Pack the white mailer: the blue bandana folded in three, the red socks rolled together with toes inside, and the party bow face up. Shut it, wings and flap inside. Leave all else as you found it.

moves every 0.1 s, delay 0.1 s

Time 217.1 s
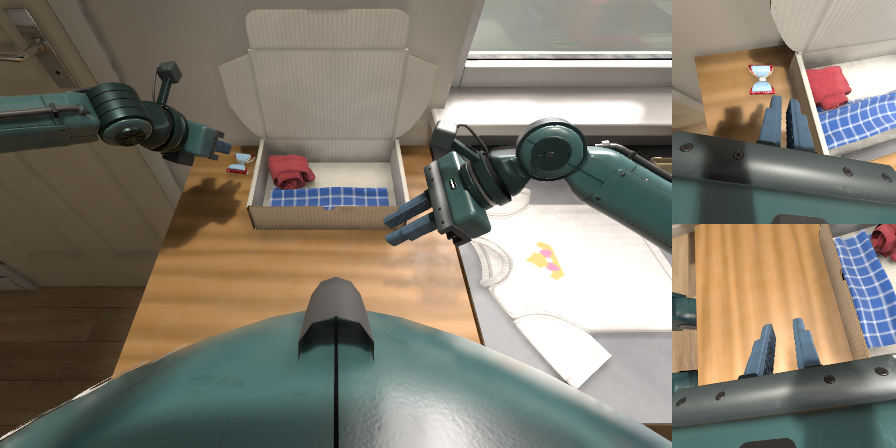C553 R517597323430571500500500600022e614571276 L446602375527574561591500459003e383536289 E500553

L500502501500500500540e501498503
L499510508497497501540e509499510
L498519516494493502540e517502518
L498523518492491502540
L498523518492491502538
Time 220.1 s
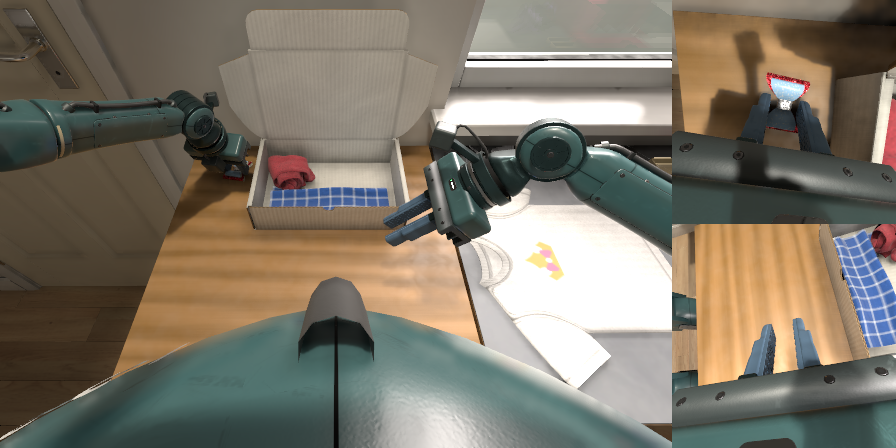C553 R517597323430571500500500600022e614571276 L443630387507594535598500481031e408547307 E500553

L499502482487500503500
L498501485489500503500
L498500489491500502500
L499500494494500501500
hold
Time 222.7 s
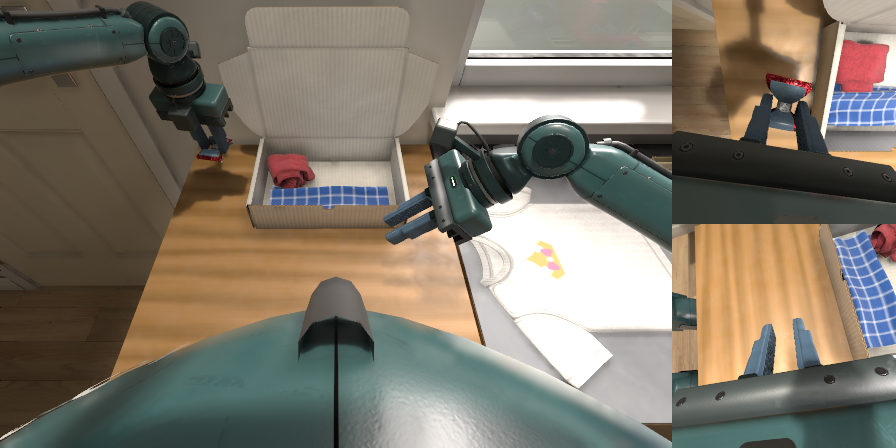C553 R517596323430571500500500600022e614571276 L442602374503599514598500481027e401530304 E500553

L500501500
L504500500
L521500502502498500500
L541500503503496500500
L551499503504496500500
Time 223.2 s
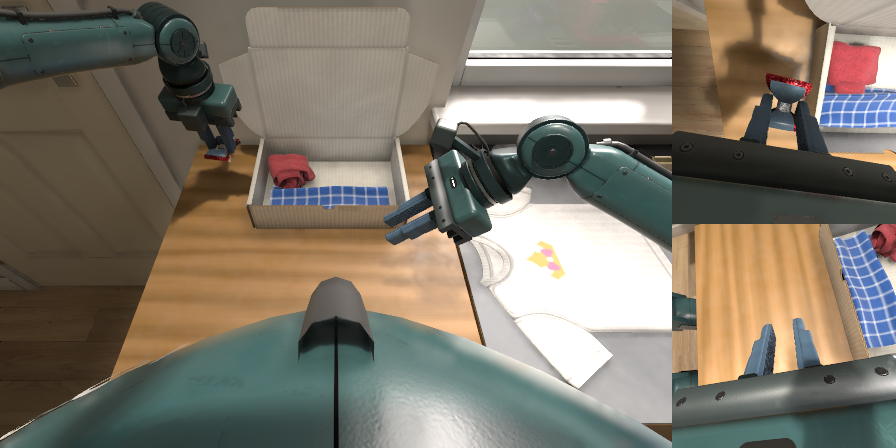C553 R517596323430571500500500600022e614571276 L450602375503599516599500484027e405530307 E500553

L552499504504496500500e532495514
L551499504504495500500
L552499504505495499500
L550500504504495499500
L550499504504496499500
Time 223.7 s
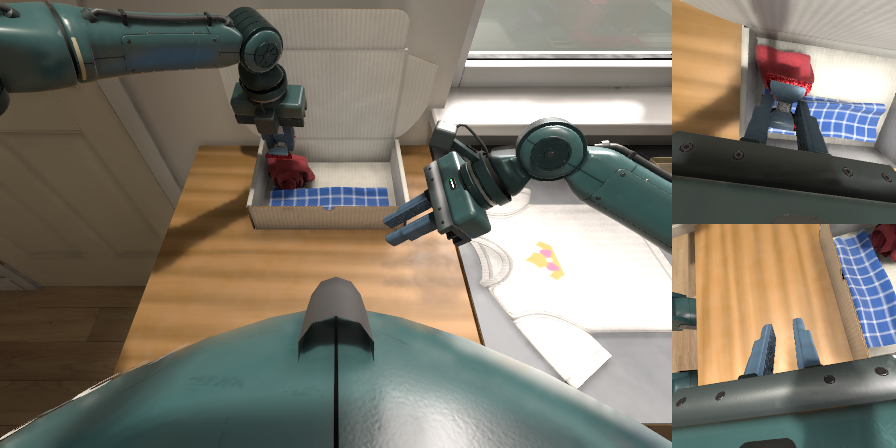C553 R517597323430571500500500600022e614571276 L478602377501597524600500492027e423531314 E500553

L551499504504496500500e543502507
L550500504504496500500e544502504
L543505504504496500500e541505502
L532512505503497499500
L519522507502498499500
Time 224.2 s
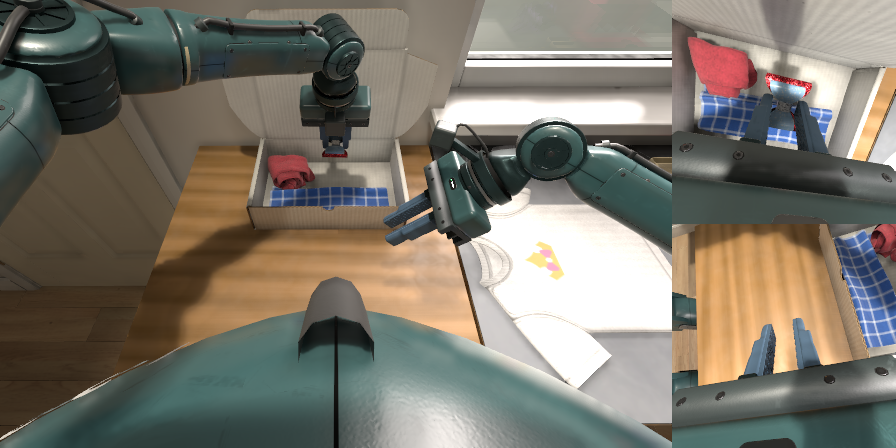C553 R517597323430571500500500600022e614571276 L501605379500595530600500499027e445534316 E500553

L509529509
L503535510
L500535510
L500534508
L500530507
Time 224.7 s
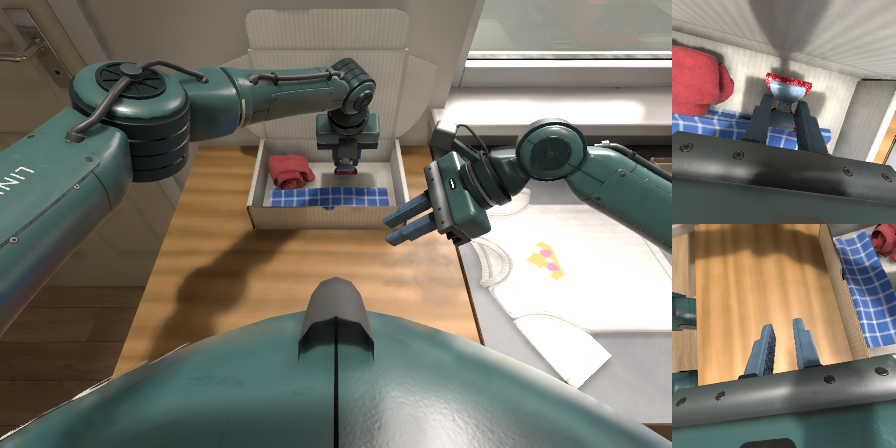C553 R517597323430571500500500600022e614571276 L504622384500595530600500500027e455548314 E500553

L499523504
L499517502
L500509500
hold
L500501500500500500497
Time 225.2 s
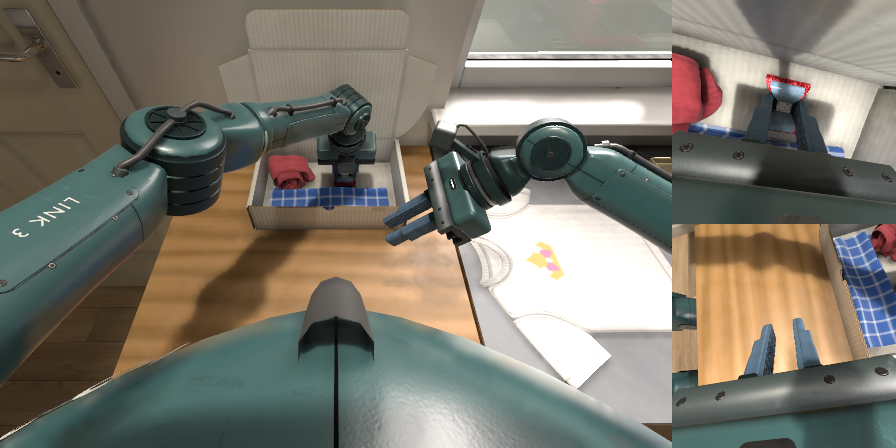C553 R517597323430571500500500600022e614571276 L504629385500595531600500500025e460553312 E500553

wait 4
R500500500500500500513 L500499500500500500533
L500498500
hold
L501496499
L501479494e484479507
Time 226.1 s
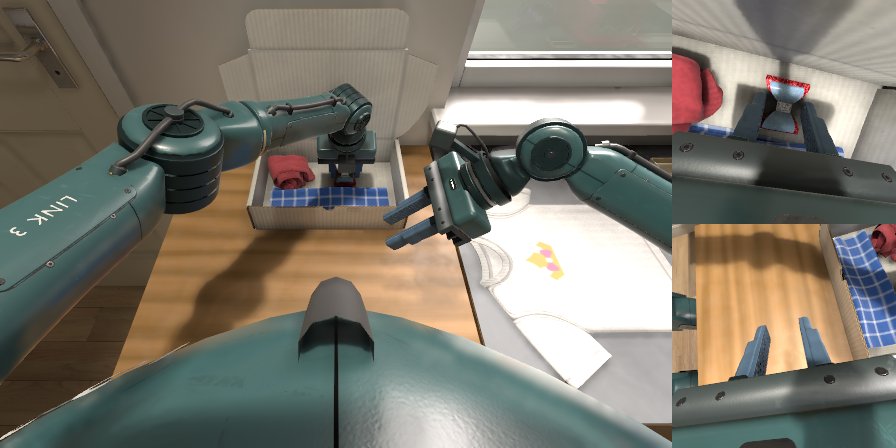C553 R517597323430571500500500600035e614571276 L504629385500595531600500500050e459553312 E500553

L500460488e473464512
L497450486500501501500e470459509
L496449486501504502500e473461506
L491446489503513504500e471460503
L484445493506523507500e465460499
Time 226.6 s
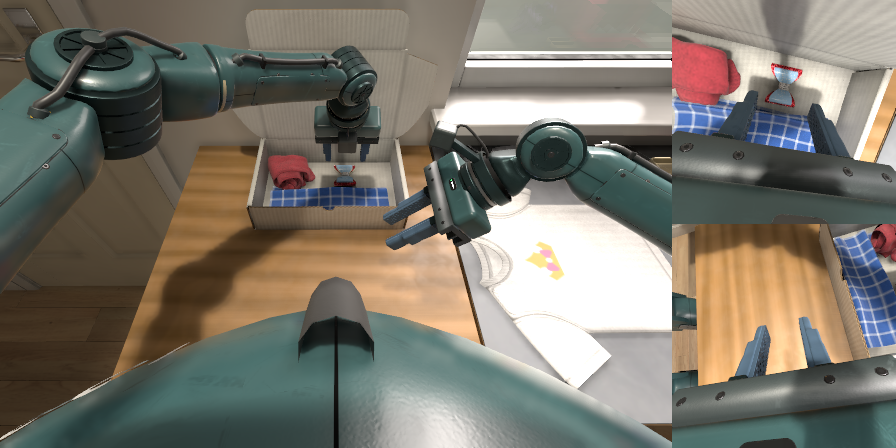C553 R517597323430571500500500600035e614571276 L503607379500594533600502495058e444533316 E500553

L476442497509533510500e460461496
R499500502500500498500 L472441500510539513500e457461490
R497504512500500490500 L471442501511542514500
R496505523500500480500 L471441501512543514500
R494505529500500475500 L470444502511541513500
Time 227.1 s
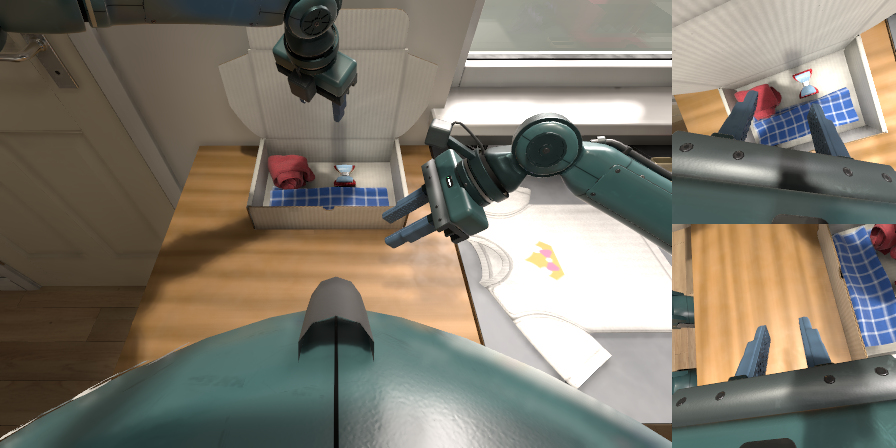C553 R516598326437578500500500600035e608570284 L489576378507588547573528438058e420514310 E500553

R495505530500500474500 L470447505510539513500e463483481
R496505529500500474500 L470457513510535512500e470491484
R496504529500500475500 L469468522509529510500e478501490
R496505529500500475500 L466477529507525508500e485507495
R496507526500500477500 L468483530506521507500
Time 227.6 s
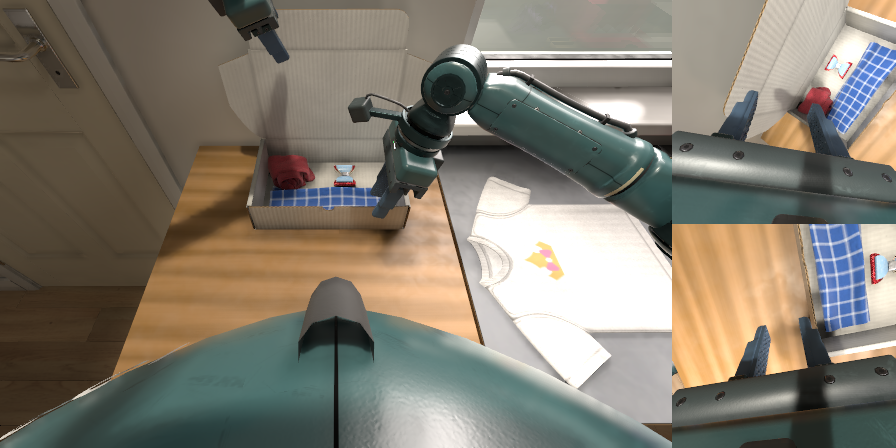C553 R514600342479598500500500600035e586562305 L473553384522582553517551416058e406511303 E500553

R498514517500500484500 L480490520504513505500
R499520509500499491500
R500515504
R500505501501500499500 L501500500500500500500
hold
